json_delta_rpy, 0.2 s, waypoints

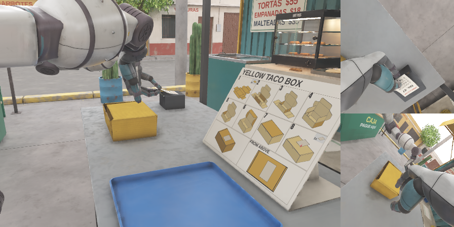R 649 -217 196, 22 13 -97, 4 99 14, 50, tips 21 23 153, 30 93 155, 6 93 154. L 878 275 101, 89 -14 -43, 42 -8 90, 0, tips 21 -47 153, 30 -64 154, 6 -64 154. Base. Camera 465 -1042 374, 33 90 -28, 94 -35 0

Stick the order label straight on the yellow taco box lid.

{"right": {"position": {"x": -0.2, "y": 0.2, "z": -0.1}, "thumb": {"thumb_x": -0.2, "thumb_y": -0.9, "thumb_z": 0.0}, "index": {"index_x": 0.0, "index_y": 0.1, "index_z": -0.4}, "middle": {"middle_x": 0.0, "middle_y": 0.2, "middle_z": 0.1}}, "left": {"position": {"x": -1.3, "y": -0.6, "z": 35.0}, "thumb": {"thumb_x": 0.1, "thumb_y": -4.5, "thumb_z": -1.3}, "index": {"index_x": -0.1, "index_y": 2.6, "index_z": -1.0}, "middle": {"middle_x": 0.1, "middle_y": 0.7, "middle_z": -1.2}}}
